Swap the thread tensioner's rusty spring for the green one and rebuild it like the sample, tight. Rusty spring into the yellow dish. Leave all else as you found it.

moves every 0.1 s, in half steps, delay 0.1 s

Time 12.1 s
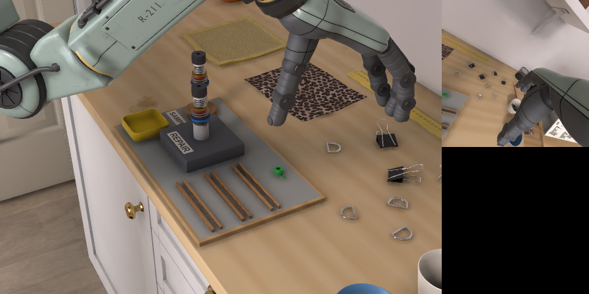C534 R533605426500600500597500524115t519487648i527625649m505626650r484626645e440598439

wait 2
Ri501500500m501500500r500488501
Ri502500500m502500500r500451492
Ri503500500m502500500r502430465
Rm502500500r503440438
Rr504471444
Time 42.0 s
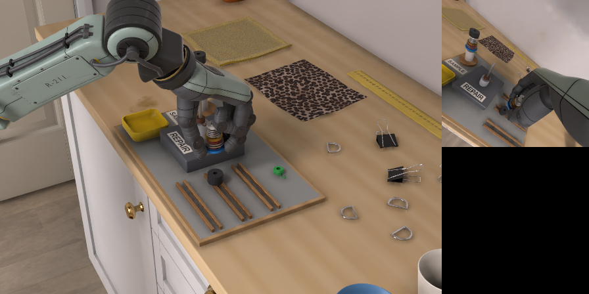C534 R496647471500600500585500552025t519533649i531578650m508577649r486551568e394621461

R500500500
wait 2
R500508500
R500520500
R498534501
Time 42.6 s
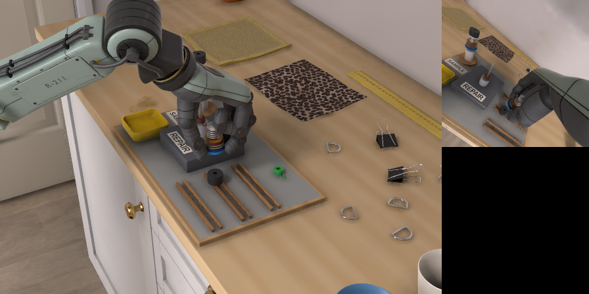C534 R496648471500600500585500552025t519533649i531578650m508577649r486551568e394622461

R498540501
R500538500
R500530500
R500520500
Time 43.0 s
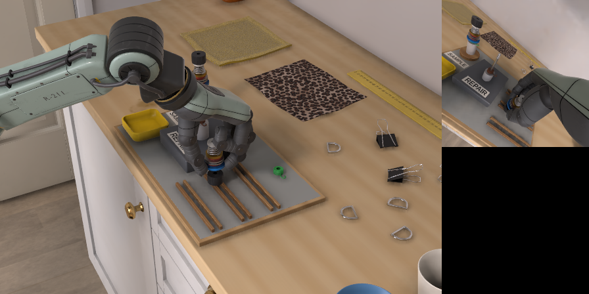C534 R496656471499600500585501552025t519533649i531578650m508577649r486551568e391622462

R500512500
hold
hold
hold
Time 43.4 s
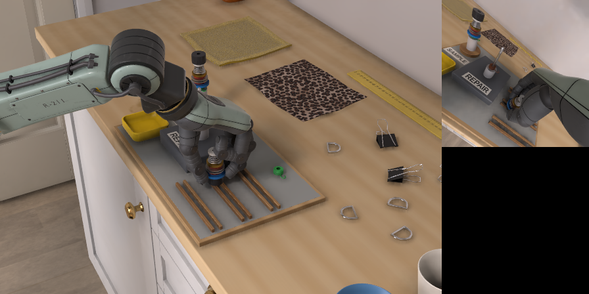C534 R496660471500600500585500552025t519533649i531578650m508577649r486551568e390622462

Rt501505499i500497500m500498500
Rt499500500i500499500m500499500
Rt500499500i500501500m500501500
hold
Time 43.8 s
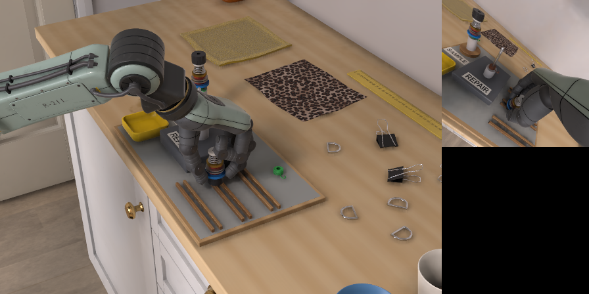C534 R496659471500600500585500552027t519532649i531578650m508578650r486551568e390622462

Rt500499500i500501500m500501500
Ri500501500m500502500
Rt500495500i500505500m500505500r500500501
Rm500505500r500498505
Rt500497500m500504500r500499506
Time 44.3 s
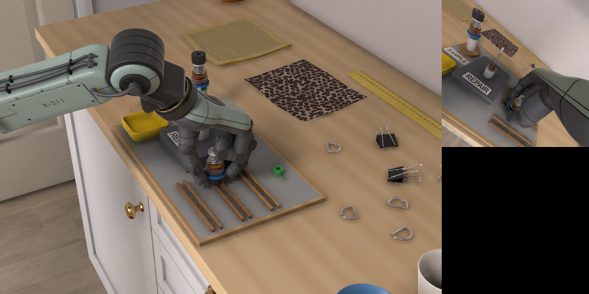C534 R496659471500600500585500552034t519529649i531582650m508582650r486551568e390622462

Rr500499506
Rr500499506
Rr500499505
R500492500t501498500i500503500m500503500r500499504
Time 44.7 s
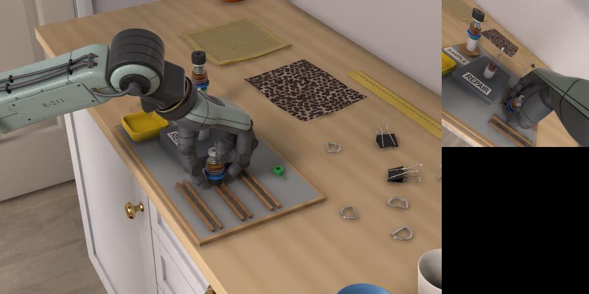C534 R496659471500600500585500552038t519527649i531584650m509584650r486549576e390622462

R500478500t501495500i500506500m500506500
R500458500t500492500i500509500m500509500
R500436500t500491500i500509500m500509500r500500501
R500432500
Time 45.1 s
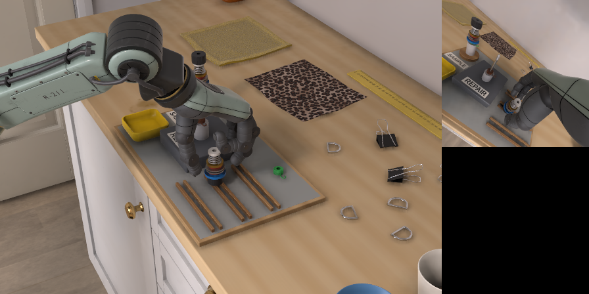C534 R496653471500600500585500552051t519521649i531592650m509592650r486549579e391622462

R500450500
R500472500
R500488500
hold
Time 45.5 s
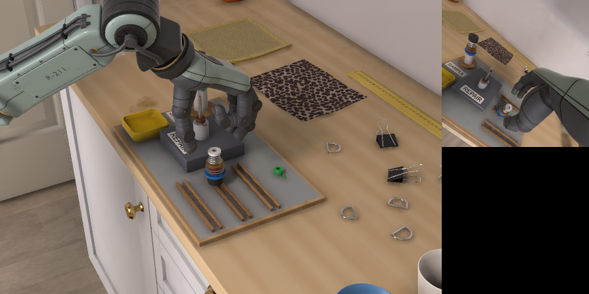C534 R496643471500600500585500552060t519517649i531596650m509596650r486549580e395621461

R500500500
hold
Rt500499500i499501500m500499500
Rt500493501i497509501m499488496
Rt500483501i494519501m498466475
Rt500476499i493524499m499459452
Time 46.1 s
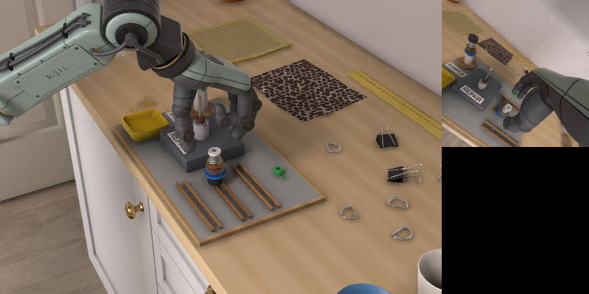C534 R496643471500600500585500552064t519512650i529601651m508588647r486549580e396621461

Rt500478498i493520497m500473453
Ri494510497m501489470
Rm501499486
Rm501499493
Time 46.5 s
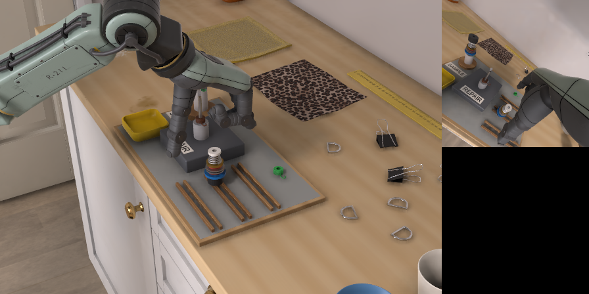C534 R496643471500600500585500552082t519488648i521624649m507553596r486549580e396621461

Rm500500495
hold
hold
R501484502t500507501i500492501
R499468503t500511501i500488501
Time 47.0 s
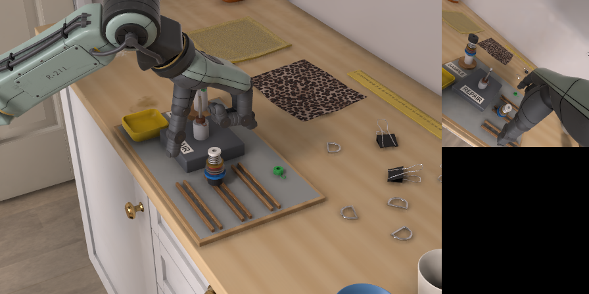C534 R496643471500600500585500552082t519487648i520625648m508552590r486549580e396621461

R498462511500496500500t500513501i500487501
R497462522500492500500t500512500i500489500
R494472532500490500500t500511500i500490500
R491486541500488500500t500510499i500489496
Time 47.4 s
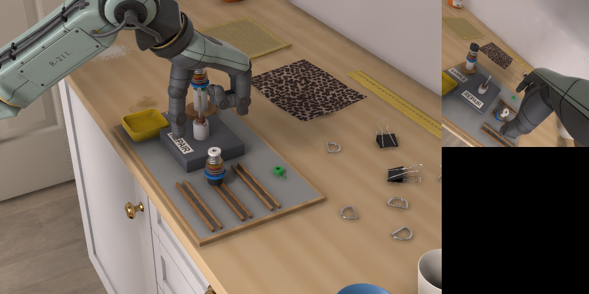C534 R496635473500600500584500555061t520501649i520610650m508552590r486549580e399620461

R490496544500486500500t500510494i500489490
R490498544500486500500t501511486i501490485
R490500544503486501500t502510483i502491485
R491502543503484501500i502491490
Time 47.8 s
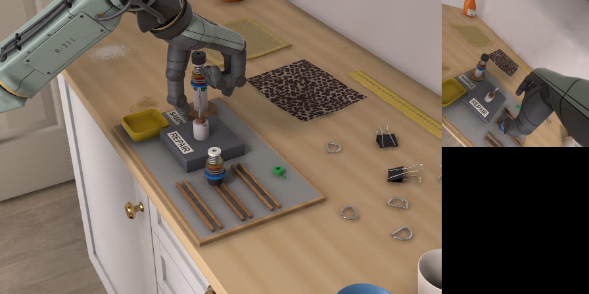C534 R493633483500600499578500563038t520516643i520594640m508552590r486549580e399620463

R491502543500486500500t501506492i502491496
R491502541500488500500t500508496i501491499
R493504534500490500500t501510498i501495500
R495506523502492499500t500500501i500499500
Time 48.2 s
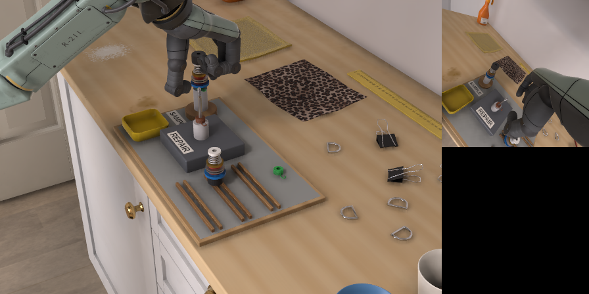C534 R491634492500600499571500571024t522525629i523583630m508552590r486549580e400620464

R496504514502494499500t501500500i501496499m500500498r500500498
Rt500499500i500499500m501500500r501500500
Rt500504499i500499500r501500500
R500500500t500505500m500500501r500500501
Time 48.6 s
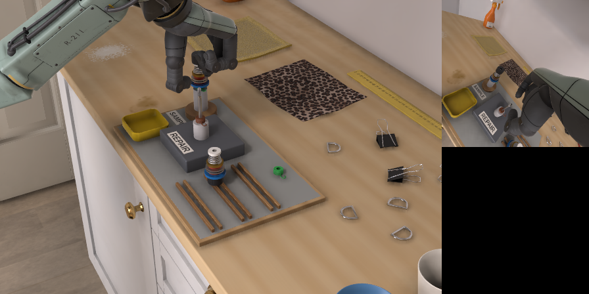C534 R490635496500600500567500574019t522528629i523579630m508552588r487549579e400620465

Rt500501500i500499500
Rt500502499i500496499m500500498r499500498
R500502500t500501500i500500501m500500501r500499500
R500512500t500502500i500499500m500501500r500499500
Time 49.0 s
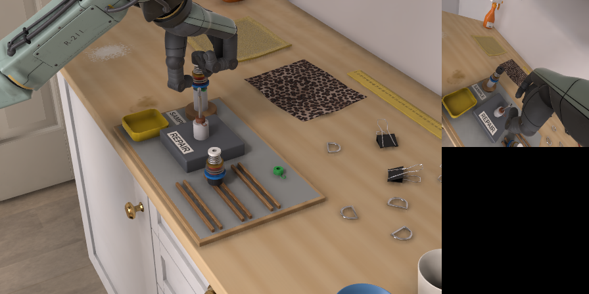C534 R490635496500600500567500574015t522531629i523578630m508552589r487549579e399620465

R500524500i500502500m500500501r500500501
R500538500
R500548500
R500552500
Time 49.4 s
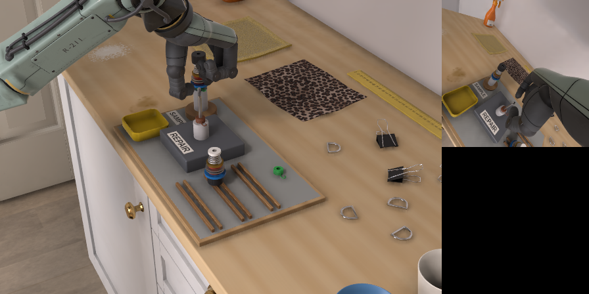C534 R491640496500600500567500574013t522533629i523579630m508552589r486548579e397621465

R498552501
R500542500
R500532500
R500524500
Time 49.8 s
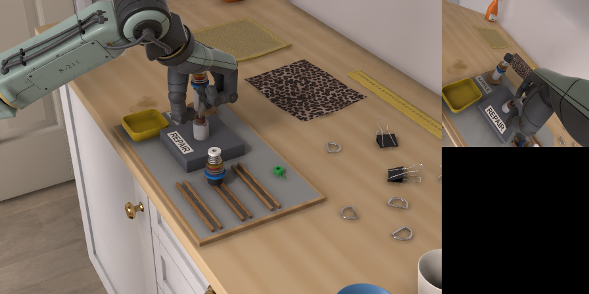C534 R491651496500600500567500574014t522533629i523579630m508552589r486548580e393622465

R500516500
hold
hold
R500500500t500502500i500499500
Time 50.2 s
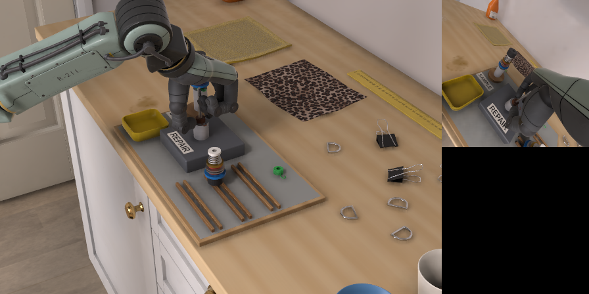C534 R490655496500600500567500574014t522533629i523579630m508552589r486548580e392622465

Rt500505500i500496500
hold
Ri501496501
Ri501496501
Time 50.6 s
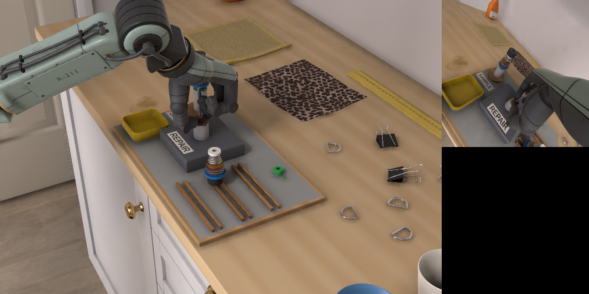C534 R490655496500600500567500574008t522537629i524576630m508552589r486548580e391622465

Rt500501500i500501500
Rt500502500
Rt500502500
Rt500503500
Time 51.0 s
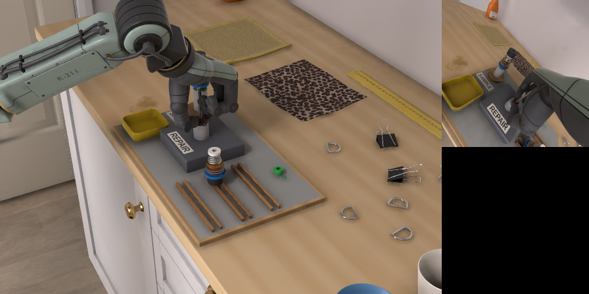C534 R490655496500600500567500574006t523540629i524577630m508552589r486548580e392622465

Rt500503500
Rt500503500
Rt500503500
Rt500498500i500499500
Rt500500499i500497499m500500499r500500499
Rt500502497i500495498m500500496r500500496
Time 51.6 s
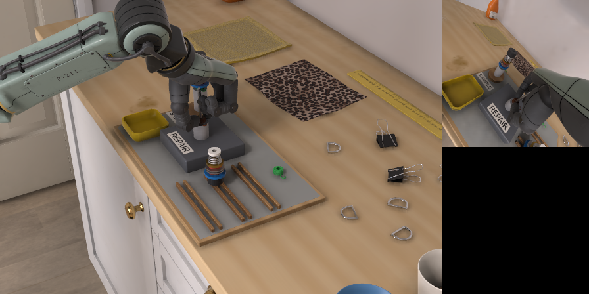C534 R490655496500600500567500574004t522542629i524576630m508552589r486548580e391622465

Rt500503498
Rt500503499m500500496r500500496
Ri500497499m500500496r500500497
Rm500500496r500500497
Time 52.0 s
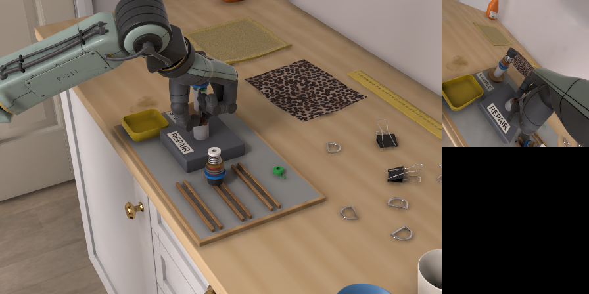C534 R490655496500600500567500574001t522543628i524574629m508552585r486548575e391622465

Rt501503499m500500496r500501497
Rt501504498m500500496r500501497
R500496500m500500496r500501497
R500484500m500500497r500501497
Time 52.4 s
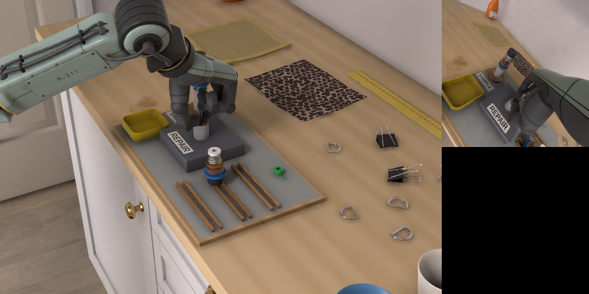C534 R490654496500600500567500574001t523543628i524573629m508552579r486549571e391622465

R500468500i500497499m500501497r500501497
R500452500r500501498
R500440500t500503499m500501499r500502499
R500438500
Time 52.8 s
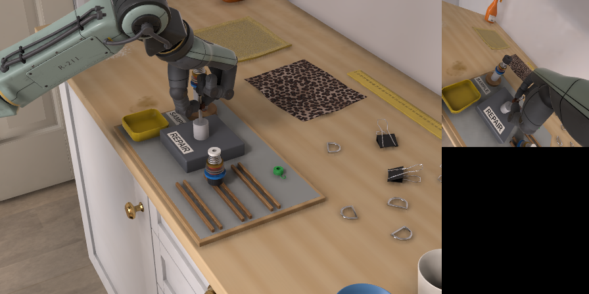C534 R491646496501600500567500574001t523543628i524573630m508553576r486551568e394622465

R498440501
R486458509
R471478520
R446492535
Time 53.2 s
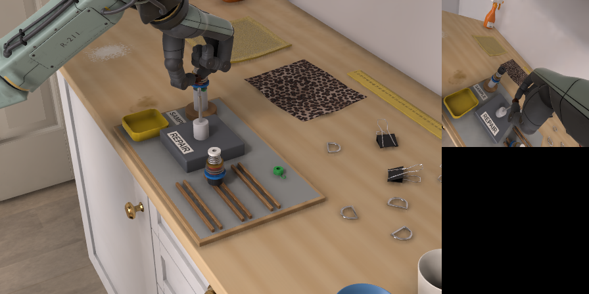C534 R488635497501600500567499574001t522543628i524573630m508554576r486552568e398621465

R425498547
R417508554
R420522550
R441554537
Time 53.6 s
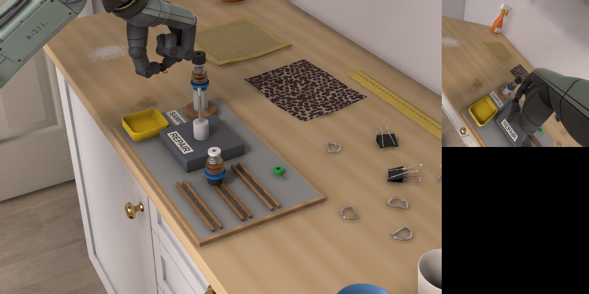C534 R472636508501600500567500574001t522543628i524573630m508554576r486552568e386623465

R463582523
R485594511
R497594503
R502570499
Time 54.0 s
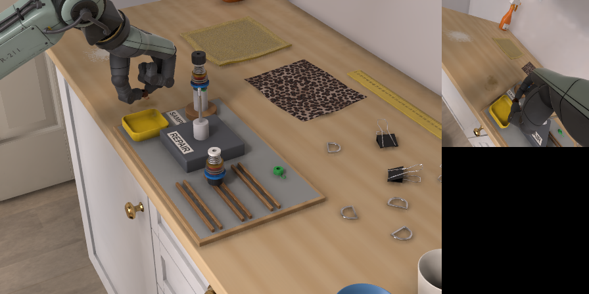C534 R465653512500600500567500574001t522543628i524573630m508554576r486552568e372623462

R501544497
R501522497
R500510500
hold
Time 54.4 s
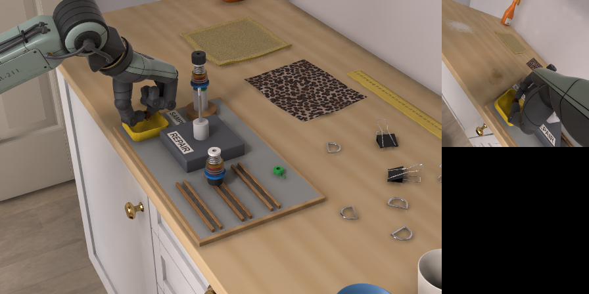C534 R465662512500600500567500574001t522543628i524573630m508554576r486552568e368622461

hold
hold
R500506500
R500512500
R500510500t500501500i500499500
